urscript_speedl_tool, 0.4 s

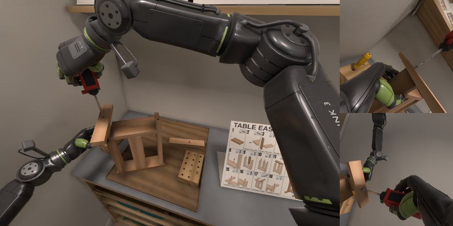R -238 165 374, -32 71 63, -85 8 -52, 35, tips 12 20 124, 20 70 125, 4 70 124, -14 70 121, -29 69 109. L -242 387 364, 98 0 22, 22 1 -98, 53, tips 15 -14 124, 21 -82 125, 3 -82 126, -12 -82 122, -27 -77 109. Base. Head -13 38. Camera 639, 0 61 79, 100 0 0

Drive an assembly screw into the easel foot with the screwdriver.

speedl(in_tool([0.003, 0.000, 0.003, 0.00, 0.00, 0.00]), a=5) # right
rq_move(202) # right
set_thumb([0.000, 0.000, 0.000]) # right
set_index([0.000, 0.000, 0.000]) # right
set_middle([-0.003, 0.003, 0.003]) # right
set_ring([0.000, 0.000, 0.000]) # right
set_little([0.000, -0.004, 0.000]) # right
speedl(in_tool([0.000, 0.000, 0.000, 0.00, 0.00, 0.00]), a=5) # left
rq_move(153) # left
set_thumb([-0.003, 0.001, 0.000]) # left
set_index([0.000, 0.000, 0.000]) # left
set_middle([0.000, 0.000, 0.000]) # left
set_ring([-0.002, -0.003, 0.000]) # left
set_little([0.000, 0.000, 0.000]) # left
set_base([0.000, 0.000, 0.000])
set_head([0.00, 0.00])
